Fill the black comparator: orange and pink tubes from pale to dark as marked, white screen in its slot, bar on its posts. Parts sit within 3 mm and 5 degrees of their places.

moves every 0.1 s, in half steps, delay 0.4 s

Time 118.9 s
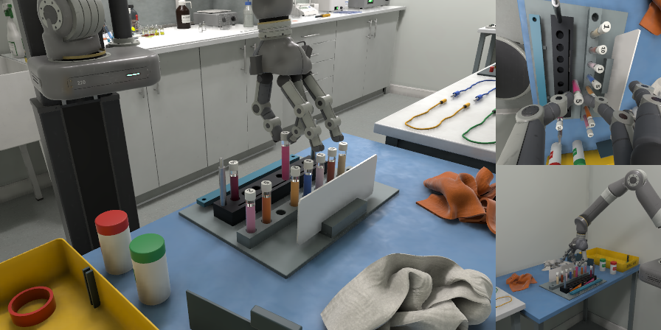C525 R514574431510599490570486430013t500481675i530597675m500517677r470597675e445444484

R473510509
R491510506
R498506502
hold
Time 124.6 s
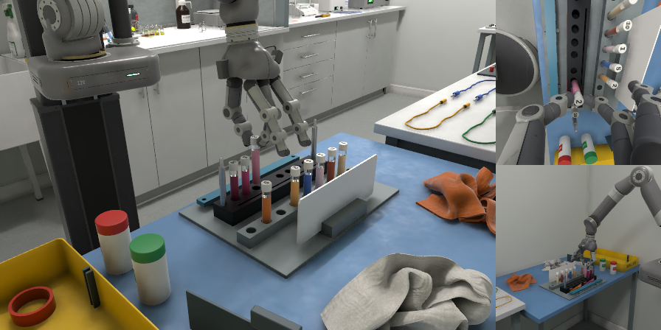C525 R501576432510599490570486430013t500481676i530596676m500517677r470596676e438440484

R502506500502500502500
R504512499
R502518500
R500520500
R500522500
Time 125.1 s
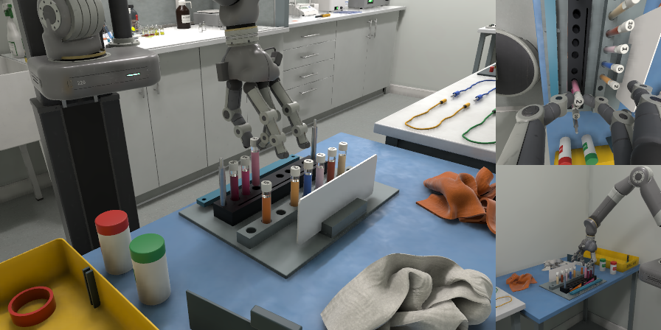C525 R501576432510599490570486430013t500481676i530595676m500517677r470595676e438440484

R500524500t500507498m500490497
R500518500t500502499m500497499
Rt500499500m500501500
Rt500498500m500502500
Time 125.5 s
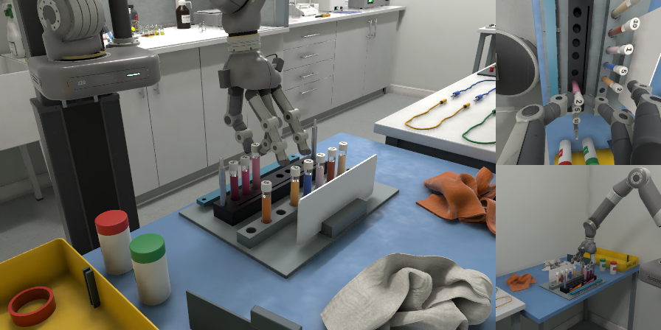C525 R502580432509599491570487430013t500481676i530595676m500517677r470595676e441442482

R500498500t500497500m500503500
R500482500t500496500m500504500
R506464499t500496500i500504498m500503500r500504498
R535460499t500496500i500516491m500502500r500516491
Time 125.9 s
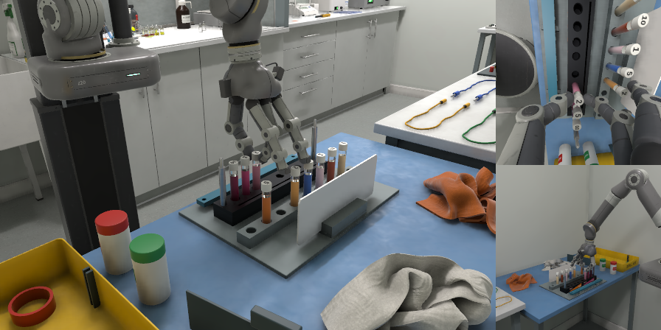C525 R502584432509599491570487430015t500480676i530595676m500519678r470595676e443443481

R567470501i500520489m500501500r500520489
R592486500i500519488m500501500r500519488
R600496501i500513490r500513490
R596504499500500498500i500506495m500501500r500506495e558542503
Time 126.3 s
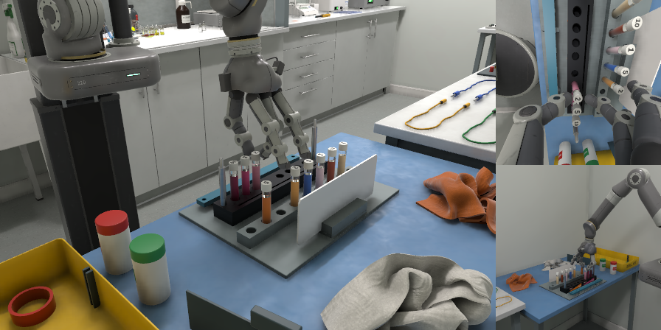C525 R502580432509599491570487430023t500476676i530596676m500522678r470596676e441442482

R586508499i500505496r500505496e551542502
R557514501i500505496r500505496
R529516500i500504496r500504496
R508512498i500503497r500503497
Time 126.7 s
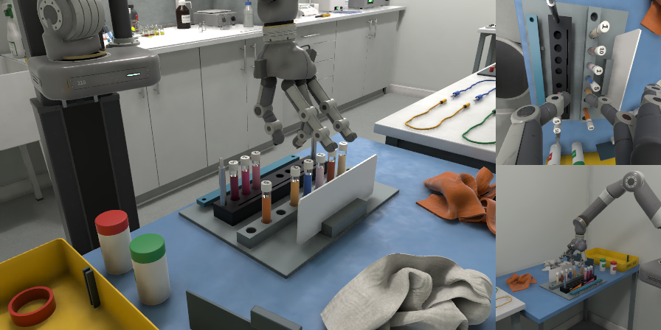C525 R517575432509599491570487430026t500474676i530617663m500523678r470617663e449447483

R502506500
Ri500505496r500505496
hold
Ri500502498r500502498
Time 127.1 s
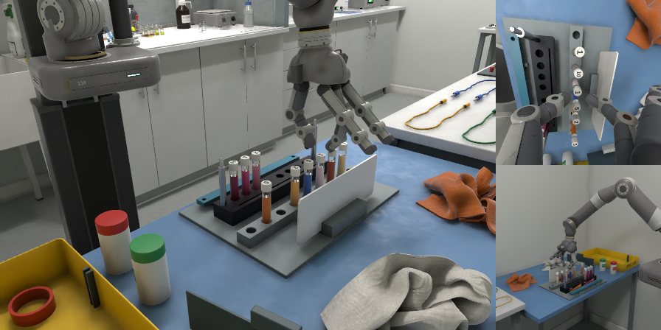C525 R533578432509599491570487430027t500474676i530622659m500524678r470622659e458455482

hold
R500504500
R500518500498500500500
R500530500t500504500m500496500
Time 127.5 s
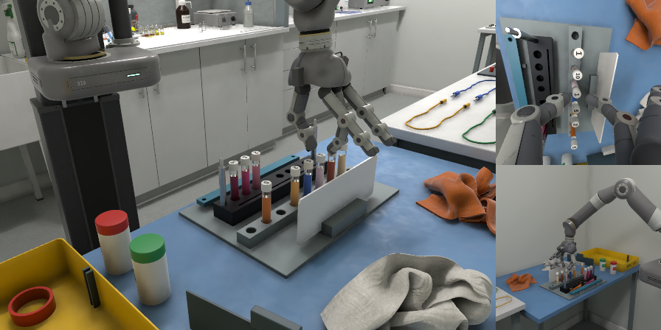C525 R534579432510599491570487430027t500474676i530624657m500524678r470624657e458455482

R500530500t500505500m500495500
R498520498t500505500
R498508498t500505500m500495500
Rt500505500m500495500
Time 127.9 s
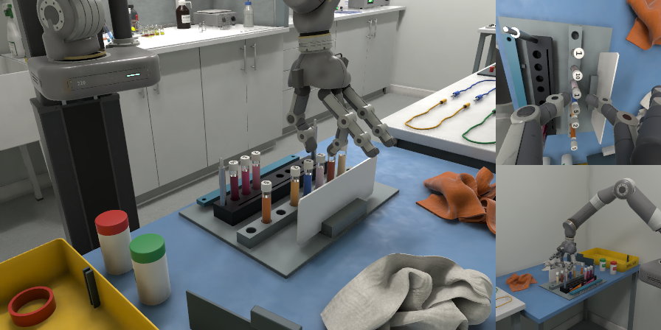C525 R534581432510599490570486430027t500474676i530624657m500524678r470624657e459456482

R500494500t500502500m500499500
R500484500t500503499i500499501m500495498r500499501
R500468500t500506497i500494505m500489495r500494505
R496454503t500509496i500493506m500485494r500493506
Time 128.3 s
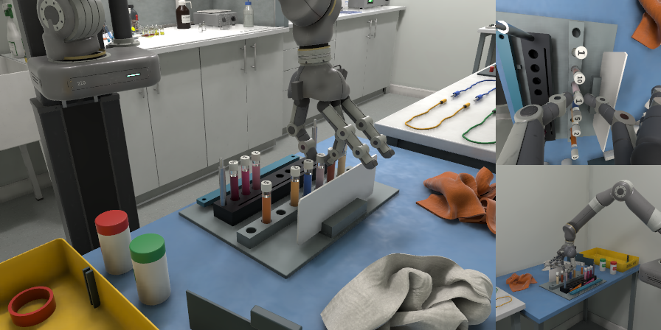C525 R534585432509599490570486430017t500479676i530624657m500519678r470624657e461458481

R481452516i500492506r500492506
R458460527t500509497i500492506r500492506
R429478514i500492506r500492506
R411494493i500492505r500492505
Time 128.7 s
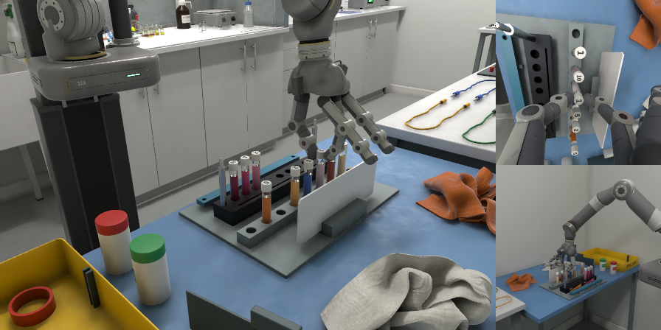C525 R534582432510599490570486430014t500480676i530622659m500518678r470622659e459456482

R409502494i500492505r500492505
R418504508i500492505r500492505
R444508517i500492505r500492505
R471510516
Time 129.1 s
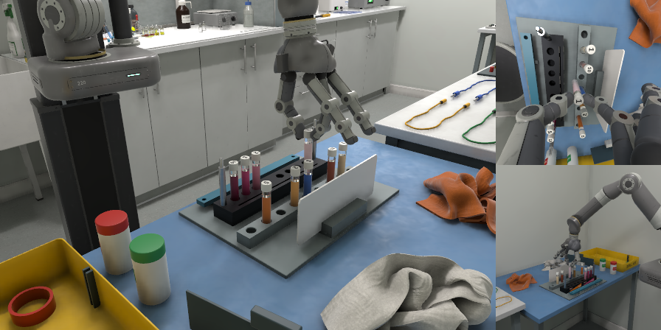C525 R525574436510599490570486430013t500481676i530613667m500517677r470613667e451447486

R489510508
R496508503
hold
hold
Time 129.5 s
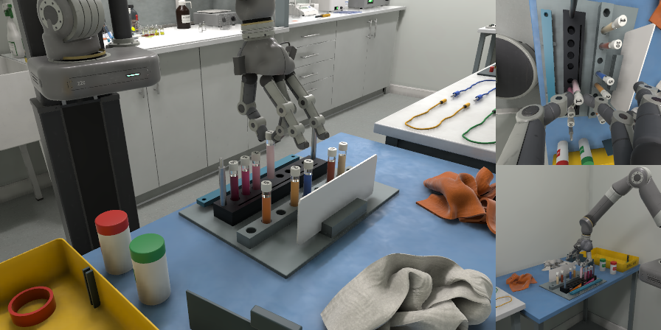C525 R508575436510599490570486430013t500481676i530603673m500517677r470603673e441441487

hold
hold
R502504500502500502500
R504510497503500504500
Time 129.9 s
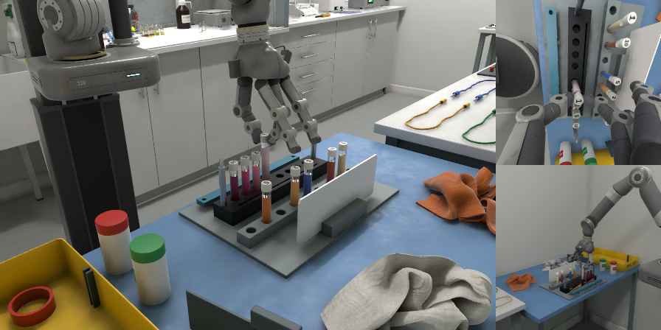C525 R506576437510599490570486430013t500481676i530600675m500517677r470600675e441441487

R504518497
R502522500
R500524500
R498522500t500507498m500490497
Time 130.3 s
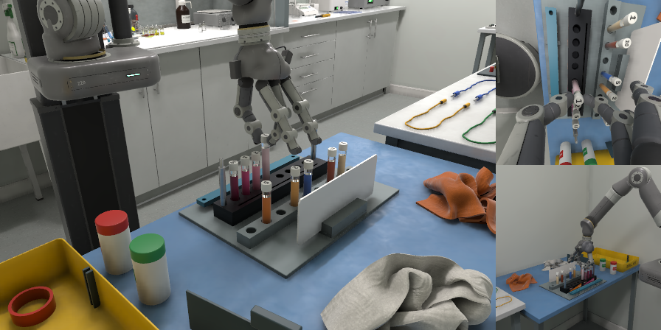C525 R507577437509599491570487430013t500481676i530599675m500517677r470599675e441441487

R498516500t500502499m500496499
R500508500t500499500m500501500
Rt500498500m500502500
R500496500t500497500m500503500
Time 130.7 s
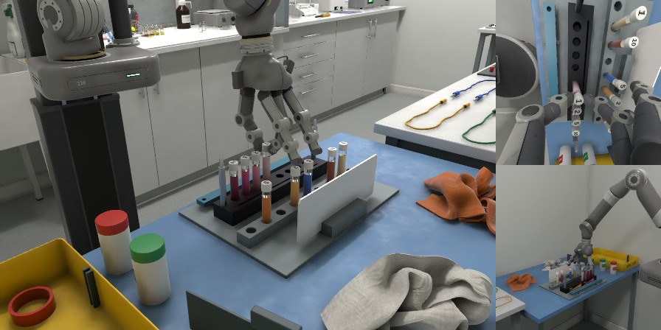C525 R507582437508599491570488430013t500481676i530599675m500517677r470599675e445443485

R498480500t500496500m500504500
R504462499t500495500i500512493m500504500r500512493
R537462501500500498500i500515491r500515491
R574472504i500514491r500514491
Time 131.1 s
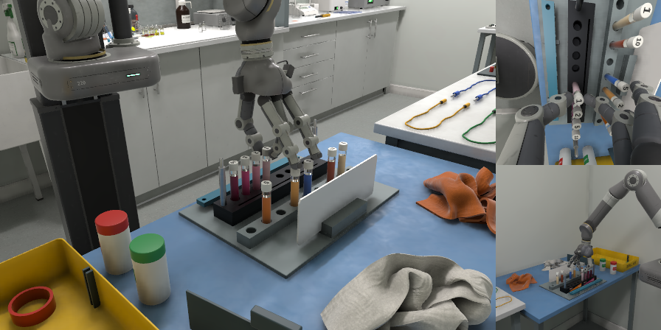C525 R507583437508599491570488430017t500479676i530599675m500519678r470599675e446444484

R597486507i500509493r500509493
R603496506i500506495r500506495
R599504507500500498500i500505496r500505496
R589508505i500506495r500506495
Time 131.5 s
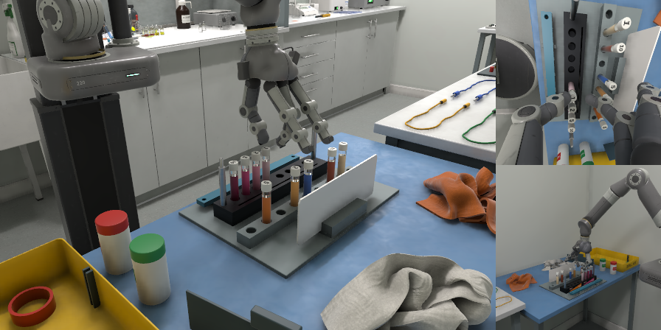C525 R512576437509599491570487430026t500474676i530612668m500523678r470612668e444443486

R562512504497500496500
R533516502i500505496r500505496
R512512500i500505496r500505496
R502508500i500505496r500505496
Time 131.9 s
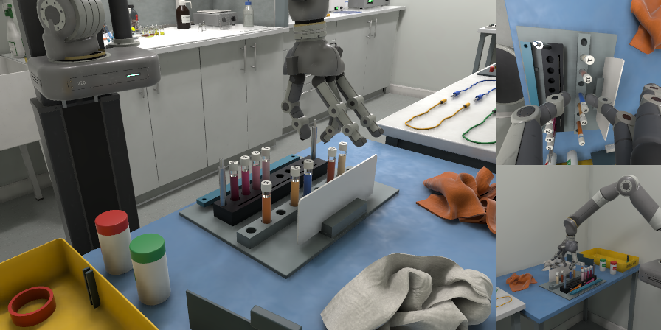C525 R534576439509599491570488430027t500474676i530617664m500524678r470617664e455451486

R500504500i500503497r500503497
hold
hold
R500516500
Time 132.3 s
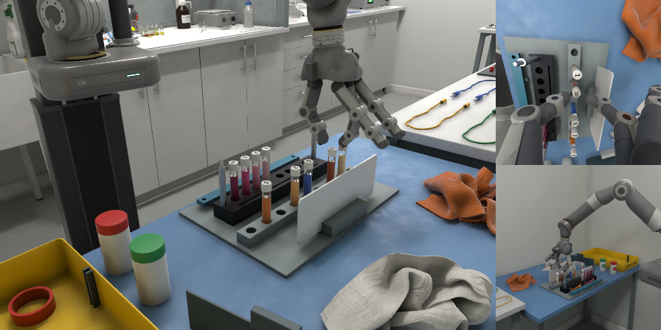C525 R541579439510599490570486430027t500474676i530622659m500524678r470622659e461457486

R498532500t500504500m500496500
R498532500t500505500m500495500
R500522500t500505500
Rt500505500m500495500
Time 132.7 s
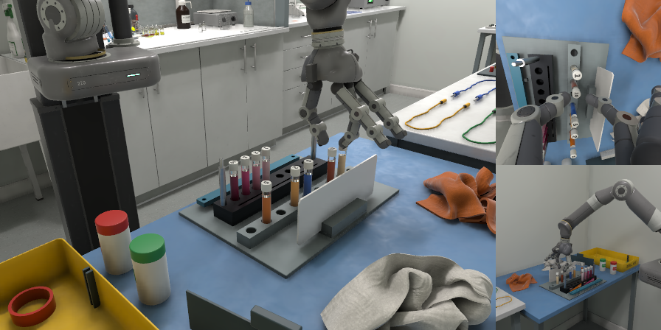C525 R541579439510599490570486430027t500474676i530624657m500524678r470624657e461457486

Rt500505500m500495500
R500492498t500501500m500499500
R500482498t500503499i500498501m500494498r500498501
R500468500t500507497i500493506m500489495r500493506
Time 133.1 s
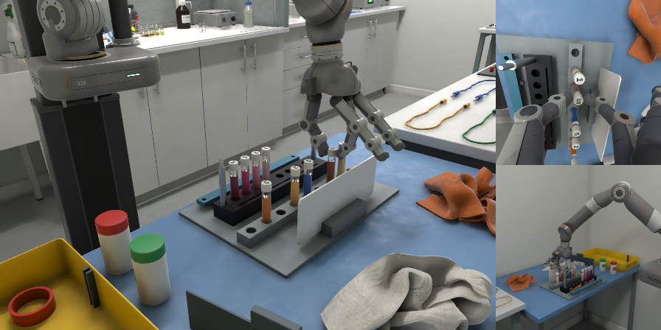C525 R541586439510599490570486430018t500478676i530625657m500519678r470625657e463459485

R495456503t500510496i500493506m500485494r500493506
R479454516t500509496i500492506r500492506
R458460527t500510497i500492506m500486495r500492506
R434476515i500492505r500492505
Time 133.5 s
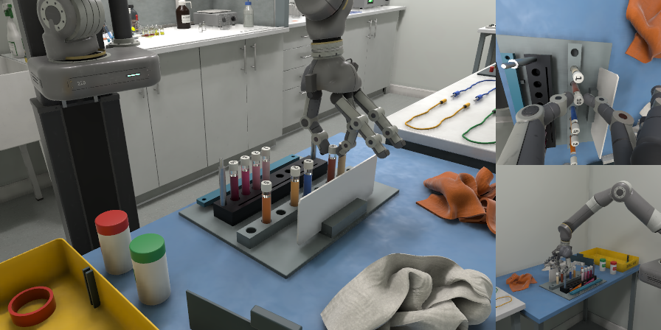C525 R541583439510599490570486430015t500480676i530623658m500518678r470623658e463459485

R414492497i500492505r500492505
R410502498t500509496i500492505r500492505
R420504510i500492505r500492505
R446508517i500492505r500492505
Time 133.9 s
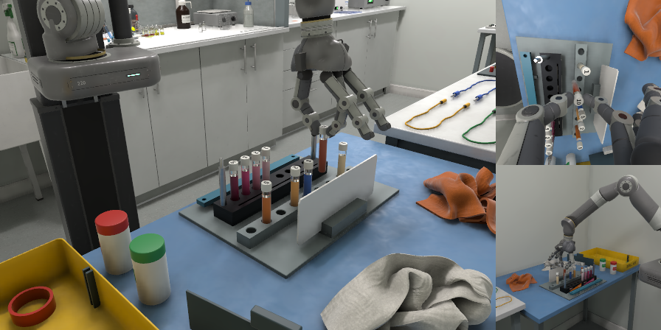C525 R535574443511599490570485430013t500481676i530613666m500517678r470613666e456451488

R473512516i500491504r500491504
R489512508
R496508503i500495502r500495502
hold
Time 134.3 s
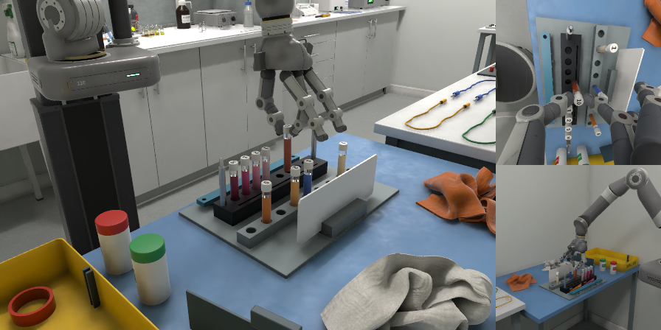C525 R516574444511599490570485430013t500481676i530603672m500517678r470603672e445443489

hold
hold
R502504500
R504510499
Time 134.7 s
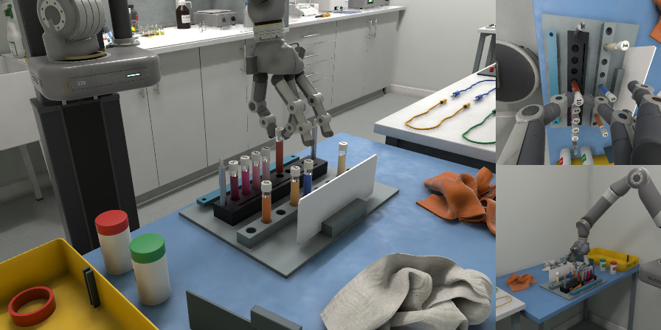C525 R514576445510599490570486430013t500481675i530595676m500517678r470595676e444442490

R502518502
R500522500
R498522500
R500522500t500507498m500489496
R500518500t500502499m500496499
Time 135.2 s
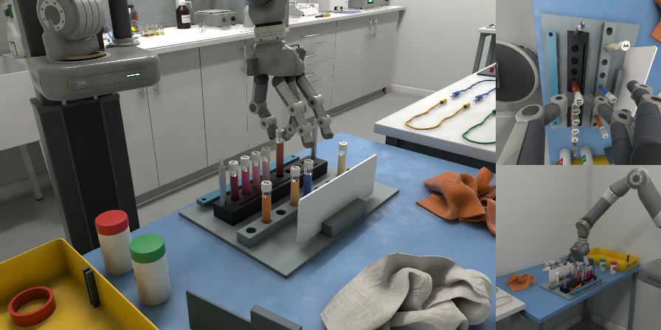C525 R515578445510599490570486430013t500481675i530594676m500517678r470595676e445442490

R500508500t500499500m500501500
Rt500498500m500502500
R500496500t500497500m500503500
R500480500t500496500m500504500
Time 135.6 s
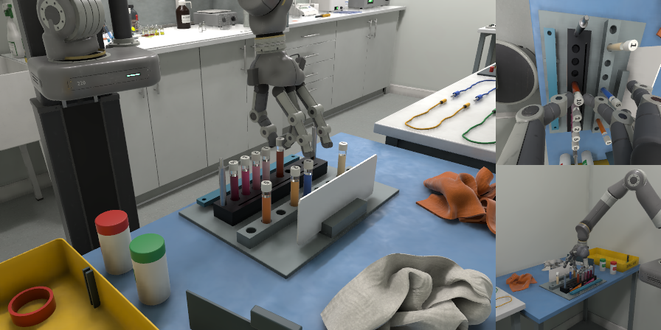C525 R515583445510599490570486430013t500481676i530594676m500517678r470594676e448444489

R499464494t500496500i500514493m500504500r500514493
R491462467i500520489m500503500r500520489
R485472434t500498500m500502500
R481484412i500515490r500515490
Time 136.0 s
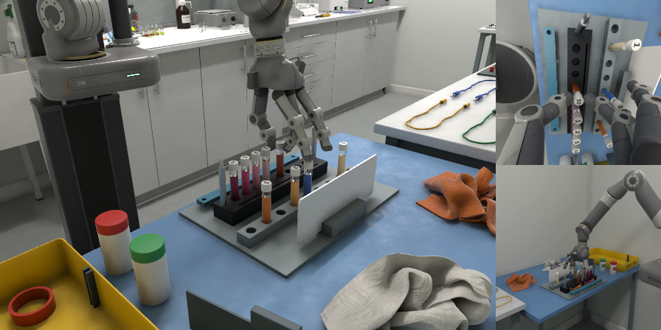C525 R515583445510599490570486430018t500478676i530594676m500520678r470594676e448445488

R479494404i500512491r500512491
R479500402i500508493r500508493
R479502402i500504497r500504497
R479504406500500500500i500504496r500504496e506522456
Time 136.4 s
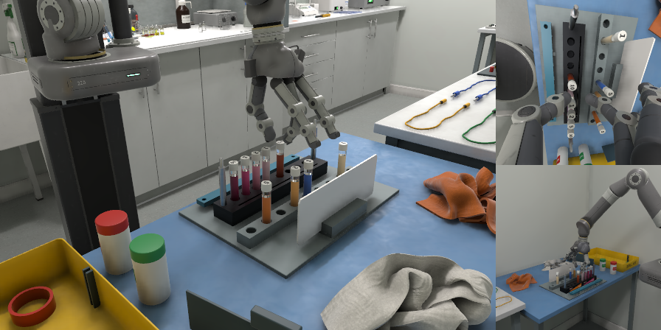C525 R513577440510599490570485430025t500475676i530610668m500523678r470610668e444443486

R480508418i500504497r500504497
R488514447
R495516473
R498512492
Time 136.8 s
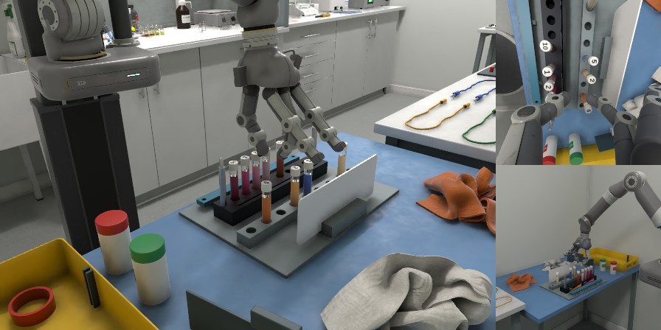C525 R508576417510599490570486430027t500474676i530621660m500524678r470621660e444446476

R500506498
hold
hold
R500500500
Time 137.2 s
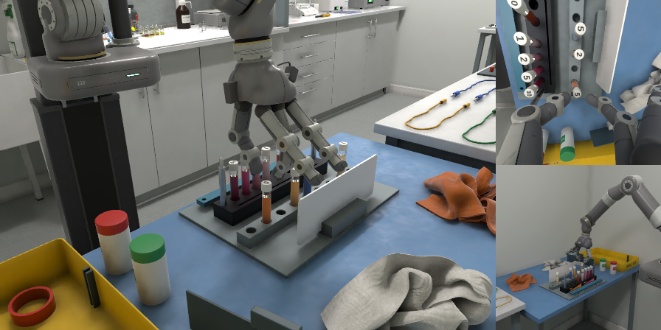C525 R506578404510599491570487430027t500474676i530624657m500524678r470624657e445451469

hold
R500504500
R500516500
R500530500t500504500m500496500
R500530500t500505500m500495500
R500520500t500505500m500495500
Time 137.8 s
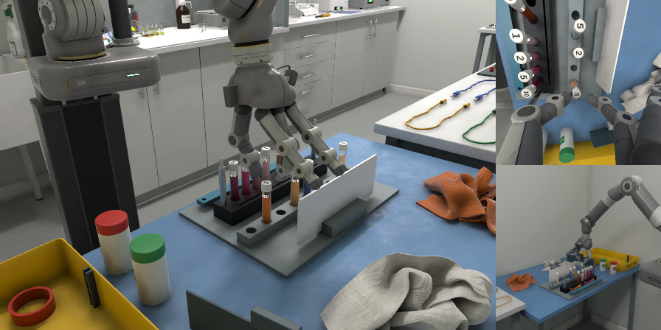C525 R505579404510599490570486430027t500474676i530624658m500524678r470624658e445451468

R498510500t500505500m500495500
R498502500t500505500m500495500
R500492500t500501500m500498500
R500484500t500503498i500499500m500493497r500499500
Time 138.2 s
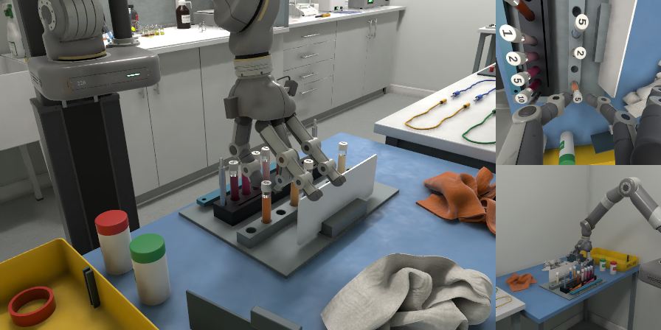C525 R506584404510599490570486430021t500477676i530624658m500521678r470624658e447453467

R500468500t500507497i500495504m500487495r500495504
R497456505t500509496i500492506m500485494r500492506
R486452523i500493505r500493505
R479460547t500510496i500495503r500495503
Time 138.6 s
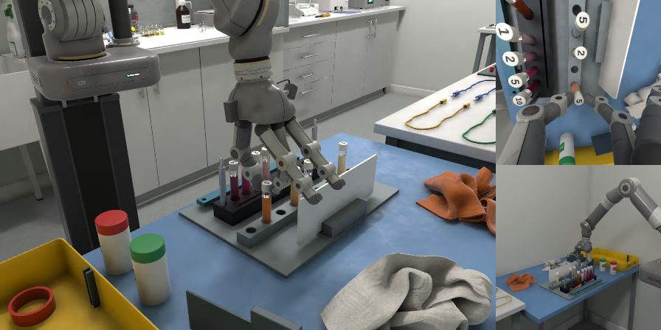C525 R505585404510599490570486430016t500480676i530624658m500519679r470624658e447453467

R500476569i500499501r500499501
R527494586i500501499r500501499
R550502590
R564500587
